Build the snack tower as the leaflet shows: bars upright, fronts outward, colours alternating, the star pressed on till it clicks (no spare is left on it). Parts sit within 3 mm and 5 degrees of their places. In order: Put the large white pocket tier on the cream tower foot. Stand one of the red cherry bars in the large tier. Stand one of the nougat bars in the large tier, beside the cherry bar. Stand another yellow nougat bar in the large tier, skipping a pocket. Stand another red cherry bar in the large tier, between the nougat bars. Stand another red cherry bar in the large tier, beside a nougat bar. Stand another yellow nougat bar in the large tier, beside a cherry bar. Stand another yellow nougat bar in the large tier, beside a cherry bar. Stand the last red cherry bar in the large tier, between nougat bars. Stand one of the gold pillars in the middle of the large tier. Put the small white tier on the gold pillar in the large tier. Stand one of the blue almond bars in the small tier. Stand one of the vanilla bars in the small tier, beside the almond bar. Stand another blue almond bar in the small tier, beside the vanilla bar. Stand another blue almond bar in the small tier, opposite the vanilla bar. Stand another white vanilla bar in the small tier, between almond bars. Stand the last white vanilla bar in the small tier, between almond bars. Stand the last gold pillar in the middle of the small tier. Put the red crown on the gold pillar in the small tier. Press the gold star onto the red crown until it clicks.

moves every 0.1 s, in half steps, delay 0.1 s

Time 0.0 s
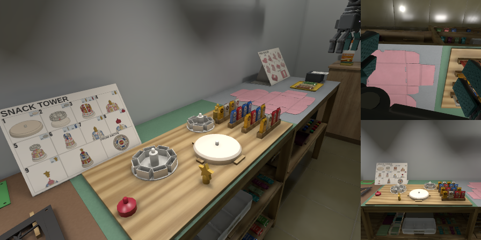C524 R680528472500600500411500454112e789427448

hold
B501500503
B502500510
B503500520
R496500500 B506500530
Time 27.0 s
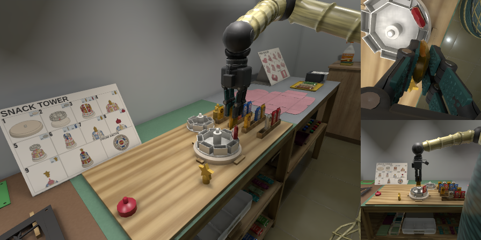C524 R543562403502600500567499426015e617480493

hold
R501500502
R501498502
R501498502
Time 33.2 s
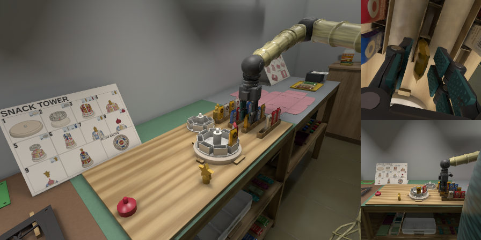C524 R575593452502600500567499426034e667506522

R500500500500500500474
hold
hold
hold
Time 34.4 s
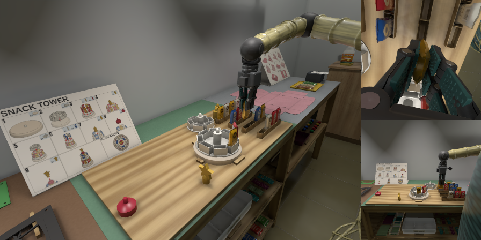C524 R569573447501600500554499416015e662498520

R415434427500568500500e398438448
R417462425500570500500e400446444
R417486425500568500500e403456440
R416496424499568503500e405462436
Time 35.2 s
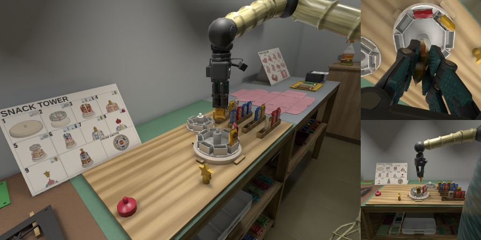C524 R532560415502600500454501411015e618477493

R447568456499544503500e439514452
R471554474499526503500e462518472
R487534487498512501500
hold
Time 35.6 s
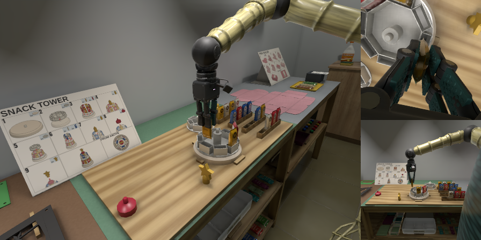C524 R520572404502600500427501432015e604479481

hold
hold
hold
R501502502
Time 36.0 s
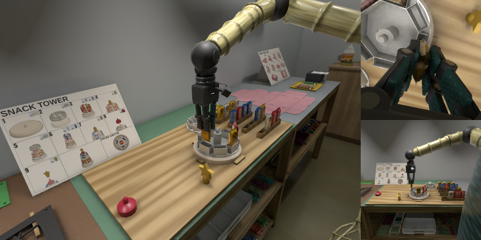C524 R520574404502600499426501433015e603480481

hold
R501502502
R503502501
hold
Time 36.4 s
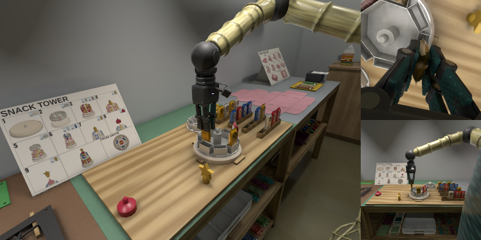C524 R520575404502600499426501433015e603480481

hold
R500514500501500502500
R499530498
R501538497498500501500
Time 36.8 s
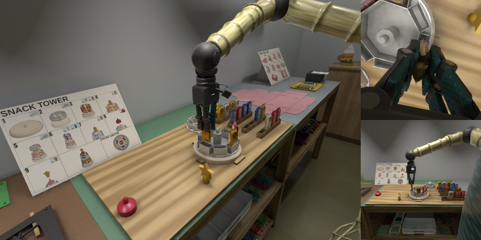C524 R520576405501600500426501433015e603480481

R501538497e492522503
R500532500e492522503
R500524500
R502512499
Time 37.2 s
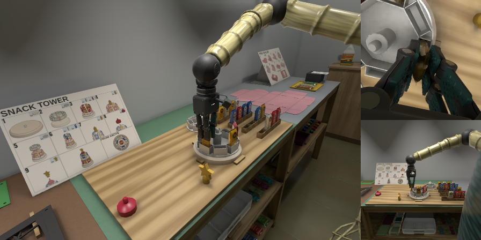C524 R520584404501600499426500433015e601484481

hold
hold
R500500500500500500500
hold
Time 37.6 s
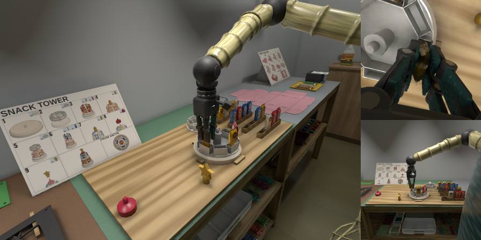C524 R520585404500600499426500433015e601484481

hold
hold
R500500500500500500511
hold
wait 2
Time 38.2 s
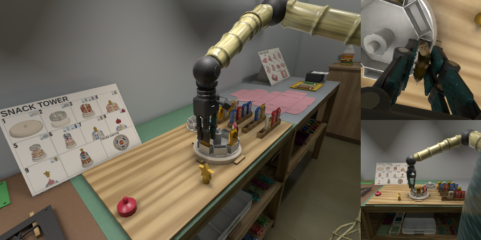C524 R520585404500600499426500433027e601484481

hold
R501488497
R501474497
R502450499e510480501
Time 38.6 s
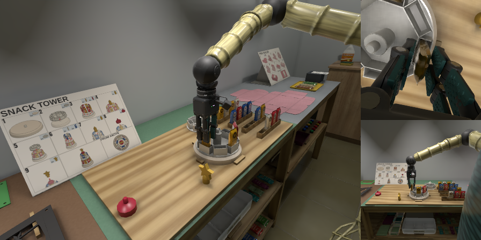C524 R520584404500600499426500433026e602484481

R501432502502498499508e518472505
R511442517502488499500e525480517
R527468537500476500500e539492534
R545488564500462500500e559508557
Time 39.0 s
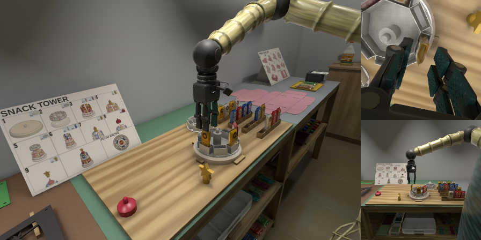C524 R521572406501600500429500430034e605479483

R561496582500448500500e575520570
R568500592500442500500e586526575
R568500592500440500500e591526572
R569500593502438499500e596530568
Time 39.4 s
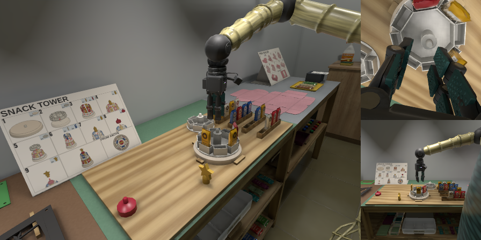C524 R533571422500600499458499409034e622482498

R569500593501440497500e597534563
R568500596501440497500e601536558
R567500595502438499500e605538553
R569500593502438499500e606544547
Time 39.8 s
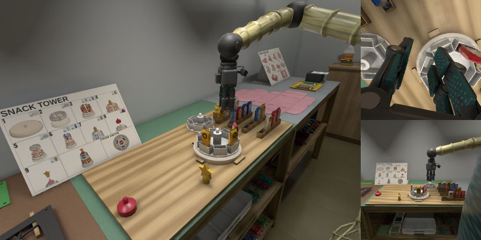C524 R548571443500600499504499400034e644490512

R569500593502440499500e606546540
R565514591502442499500e601550534
R561534584502446499500
R549542566502458499500
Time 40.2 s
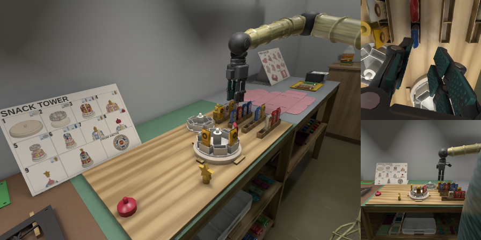C524 R564572464500600499548499412034e668500522

R532540541502472499500
R515524519502486499500
R503508505
hold
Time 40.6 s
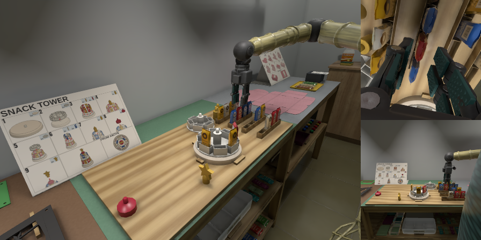C524 R571580475501600499567499426034e679508524

R501498497500500500500
R500502500
R500516500
R501534497
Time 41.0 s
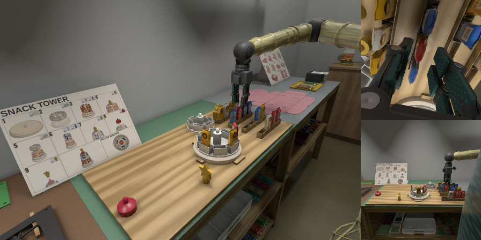C524 R571580475501600499567499426034e679508524

R501546497
R501552497
R500544500
R500528500
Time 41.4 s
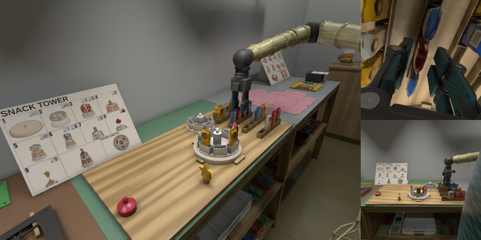C524 R571590474501600499567499426034e678509524

R501512497
R501504497500500500474
hold
hold
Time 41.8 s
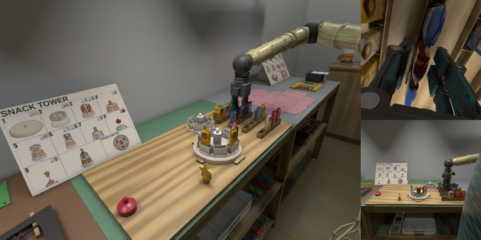C524 R571594474501600499567499426032e677509524

hold
hold
R502486499
R502468499
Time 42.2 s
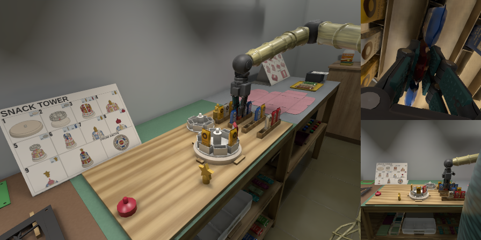C524 R571594474501600499567499426015e677509524

R499440498e510496501
R499414498e513496501
R498398497e506484498
R497394492
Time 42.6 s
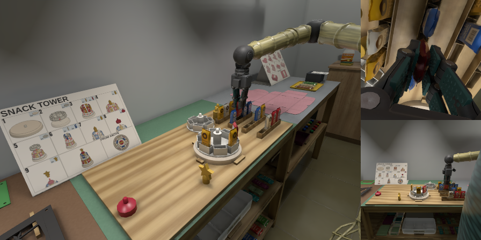C524 R571582475500600499567499426015e679509524

R487404473502508499500
R474424450502516499500
R460454426502522499500
R450478406500526500500e414448475
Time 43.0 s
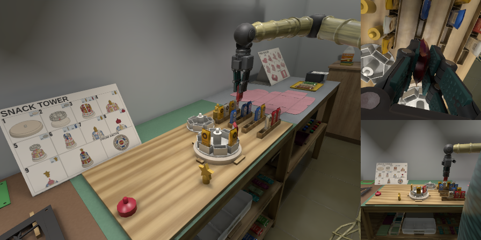C524 R569561469501600500563499422015e675501523

R446494397497528499500e401452467
R447498394498530501500e402452461
R446500394498532501500e405454458
R448500396498532501500e403460451
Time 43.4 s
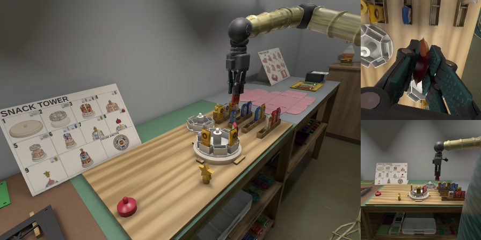C524 R557558447501600500544499410015e654489515

R446500394498530501500e401462445
R445500395498530501500e405464440
R448500396498530501500e409468435
R448500396498530501500e410470430
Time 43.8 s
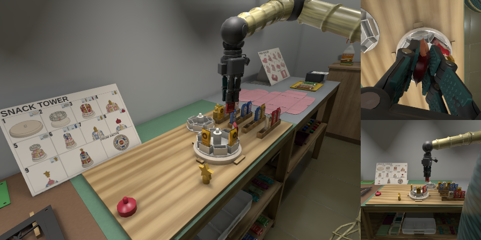C524 R545558424501600500522499402015e632480503

R450502403498528501500e420476433
R454506413499526503500e429480437
R468516437499520503500e449494455
R484524465498510501500e469506475
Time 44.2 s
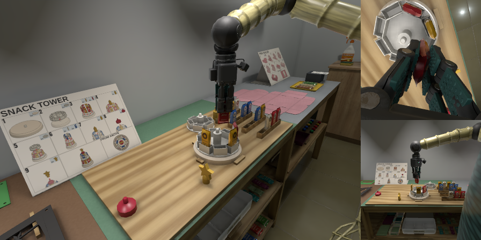C524 R534559403501600500500500400015e614474488

R492518488498504501500e487508492
hold
hold
R502500499
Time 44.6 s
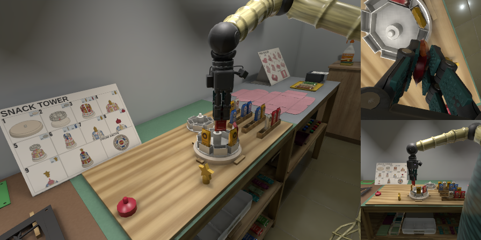C524 R531562399501600499495499400015e610475485

hold
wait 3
R499498498
hold
hold
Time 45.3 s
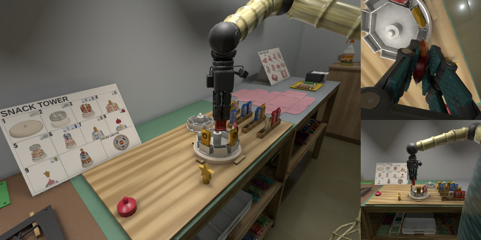C524 R531562399500600499495499400015e610475485

R501516497
R501536497
R499554498e484524498
R499562498e483530499
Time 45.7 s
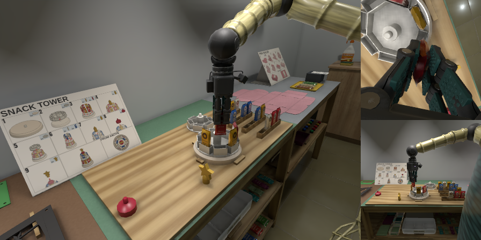C524 R531568398501600499495499400015e609476484

R499558498e484526498
R502546499e489518498
R502538499e489520498
R502534499
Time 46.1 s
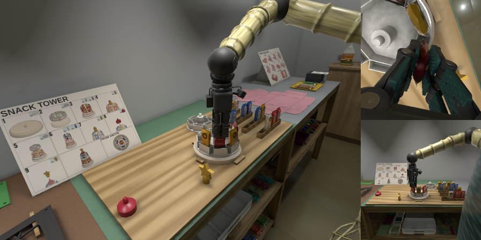C524 R531580398501600499495500400015e605481484

R500528500
R500520500
R500510500
hold
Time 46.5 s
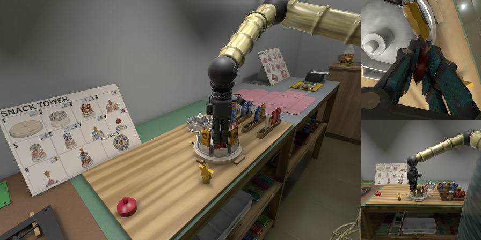C524 R531585398500600499495499400015e604484484

hold
R502500499500500500511
hold
hold
hold
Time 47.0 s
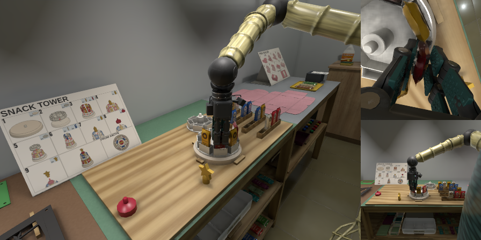C524 R531586398500600499495499400027e604484484

R499496498
R499482498
R500462500
R504440502e515480504
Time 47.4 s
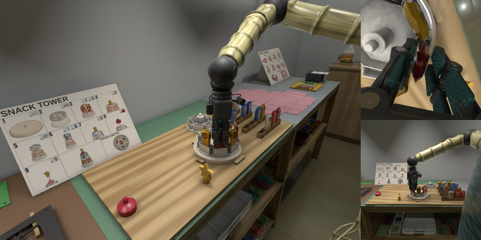C524 R531584398500600499495499400026e604483483

R509430506500498500508e524476511
R528450520500492500500e534484523
R549474537500486500500e552496542
R574492557499478498500e571508561
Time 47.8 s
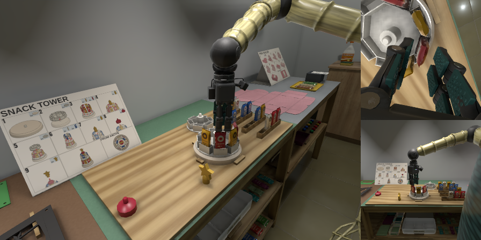C524 R534571400500600499498499400034e610478487

R591498569501472497500e589514573
R596500573502470499500e600520575
R598500572500470500500e608528572
R599500573500470500500e616534570
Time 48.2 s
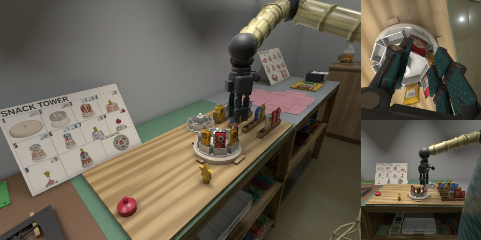C524 R552571415500600499517499402034e629481502

R599500573501470497500e616540562
R597500575501470497500e625548559
R596500573502470499500e631558553
R596498573502472499500e631570543
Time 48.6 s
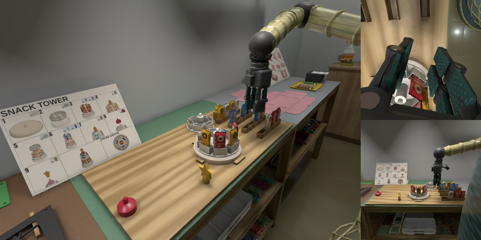C524 R574571431500600498539499408034e656491517

R592500571502472499500
R589516568502472499500
R585532563502474496500
R566538550502480496500
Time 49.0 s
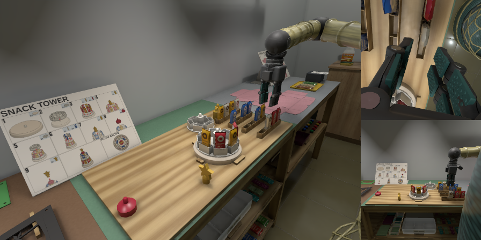C524 R595572447499600498559499419034e687509525

R546540534502486499500
R524528518
R508510504502498499500
hold
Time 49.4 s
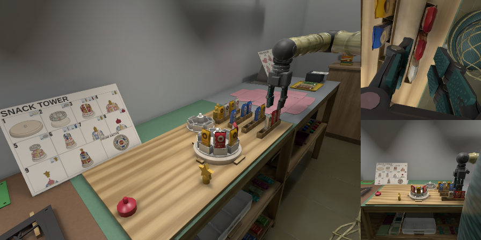C524 R606580455500600499567499426034e704523525

hold
hold
hold
hold
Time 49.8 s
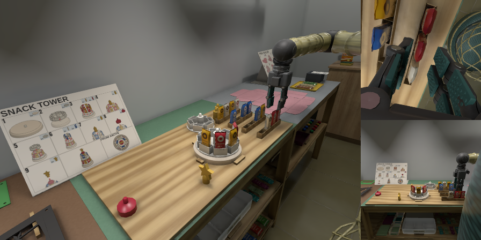C524 R606580455501600499567499426034e704522525

R499498498
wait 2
R499520498
R499540498
R502550499
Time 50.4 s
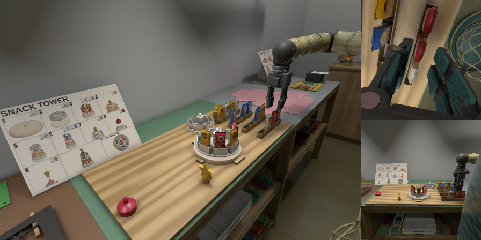C524 R606581455500600499567499426034e703522525

R502552499
R502542499
R499526498
R499512498
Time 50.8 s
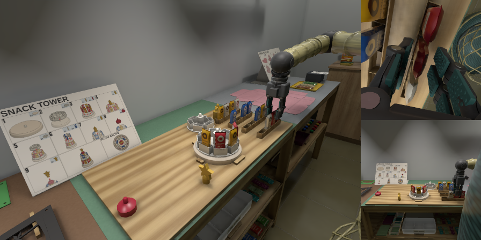C524 R606592455501600499567499426034e702523525

R502502499500500500474
hold
hold
hold
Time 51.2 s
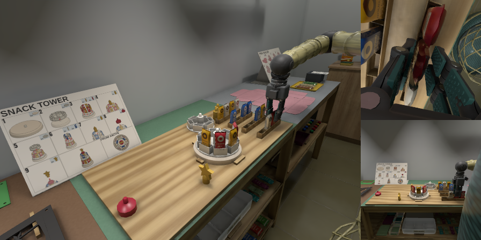C524 R606594455501600499567499426016e702523525

R499498498
R499482498
R500460500
R502428499
